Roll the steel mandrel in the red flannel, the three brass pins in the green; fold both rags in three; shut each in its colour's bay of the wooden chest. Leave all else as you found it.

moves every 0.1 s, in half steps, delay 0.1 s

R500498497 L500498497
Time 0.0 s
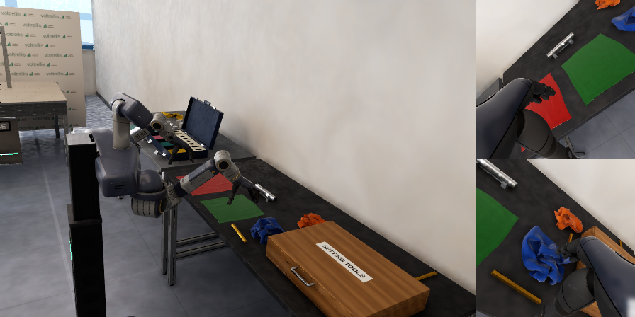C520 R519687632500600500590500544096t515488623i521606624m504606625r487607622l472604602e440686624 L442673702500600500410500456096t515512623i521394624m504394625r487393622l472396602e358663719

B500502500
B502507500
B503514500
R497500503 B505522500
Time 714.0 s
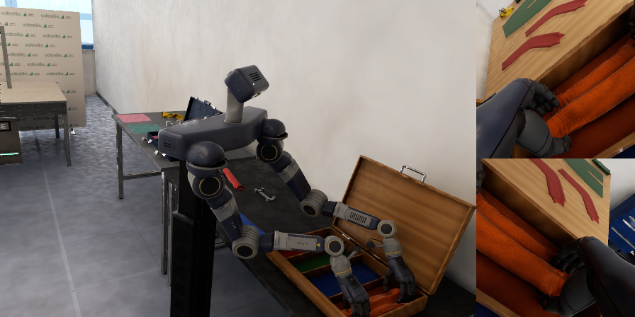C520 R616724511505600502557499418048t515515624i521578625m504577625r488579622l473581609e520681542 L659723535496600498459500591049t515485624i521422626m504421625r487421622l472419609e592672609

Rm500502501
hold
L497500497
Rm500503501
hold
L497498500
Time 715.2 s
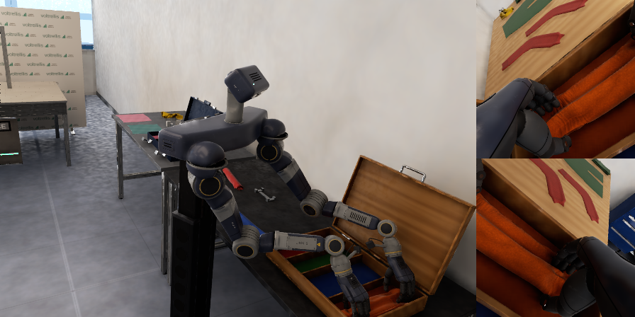C520 R616723511504600502557499418049t515515624i521578625m503580626r488579622l473581609e520681542 L659722535495600498459500591049t515485624i521422626m504421625r487421622l472419609e592672609

R496472502m501499500 L497474500
R497472503 L497474500
R497472500m500498499 L497474500
R499472499 L497474500
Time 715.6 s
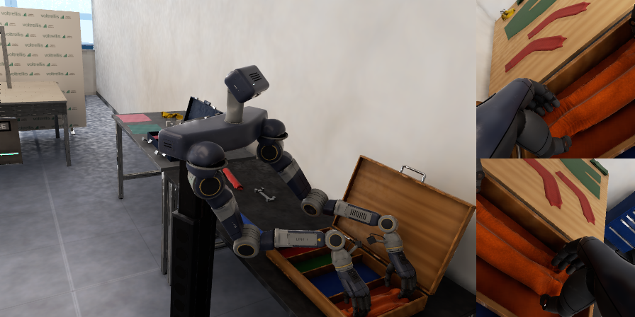C520 R616717512504600502556499417049t515515624i521578625m504579626r488579622l473581609e521681543 L659716536496600498459500591049t515485624i521422626m504421625r487421622l472419609e593671609

R499476499 L497478500
R497482500 L497482500
R496490499 L499488499
hold
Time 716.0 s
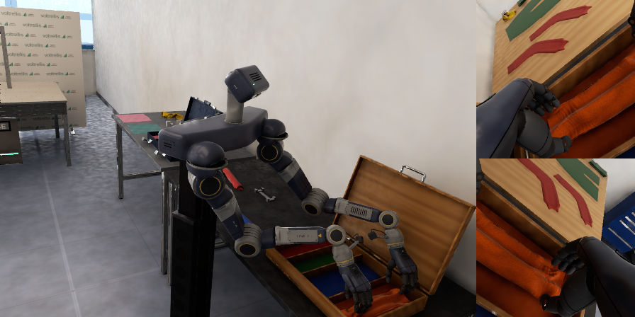C520 R616713512504600502556499417049t515515624i521578625m504579625r488579622l473581609e522680543 L660713536496600498459500591049t515485624i521422626m504421625r487421622l472419609e594671610

L496498499
hold
R497498500
hold
Rt500505500i500495500m500495500r500495500l500496500 Lt500494500i500506500m500505500r500506500l500504500
R500502497 L497502497
R500506494t500505500m500495500r500495500l500496500 L500506494497500500500i500506500m500505500l500504500
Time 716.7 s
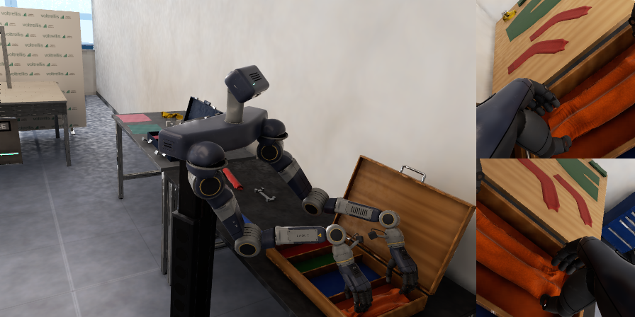C520 R616713512504600502556499417044t515517624i521576625m504576625r488576622l473579609e522680543 L660713535496600498459500591044t515483625i521424626m504424625r487423622l472421609e594671609

R501508493t500504500i500496500m500495500r500496500l500496500 L501510493t500495500i500504500m500505500r500504500l500504500
R501512493500498500500t500501500i500499500m500499500l500496500 L501514493t500496499i500503499m500501500l500504500
R501512496t500505499i500498500m500499500 L498516496t499500500i500501500m500501500l500501500
R497514497t500500499i500501500 L499514499t500497500i500502500m500501500l500502500
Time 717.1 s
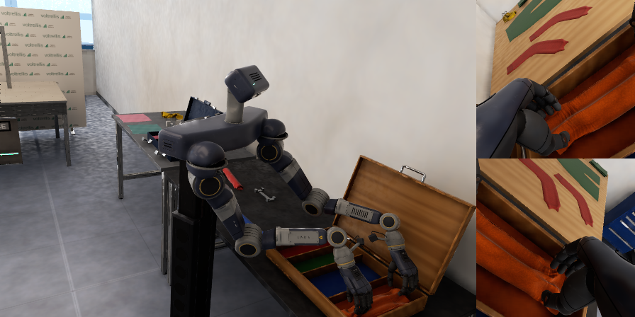C520 R617716510504600502557499417036t515521624i521572625m504572625r488571622l473574609e522680542 L660716534495600497459501591033t515477624i521430625m504428625r487429622l472426609e594671608

R496514499t500507499i500497500m500497500 L497516500t500501500i500499500m500501500l500501500
R497516500t500499500i500501500m500499500 L496514499t500496500i500502500m500501500
R499516499t500507499i500496499m500498499 L497516497t500501500i500499500
R499516499t500498501i500501500m500499500 L499516499
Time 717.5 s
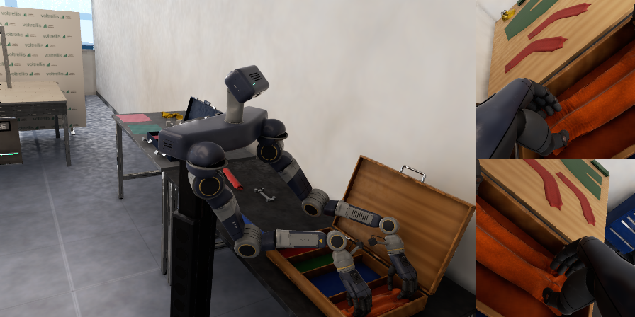C520 R617719510504600502557499418030t515525624i521571625m504570625r488571622l473573609e522680542 L660719534495600496459501591032t515477624i521430625m504429625r487429622l472427609e593671608

R497512500t500505500i500497500m500498500 L497510500t500501500
R497508500t500497501i500501501m500501501 L497506500
Rm500501500
L496498499
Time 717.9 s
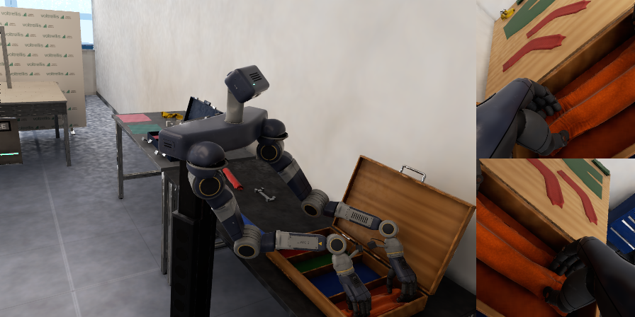C520 R617722510504600502557499418029t515526624i521570625m504570625r488571622l473573609e521681542 L660722534495600497459501591032t515477624i521430625m504429625r487429622l472427609e593671607

Rt500498500
hold
hold
L497500500
R497500500
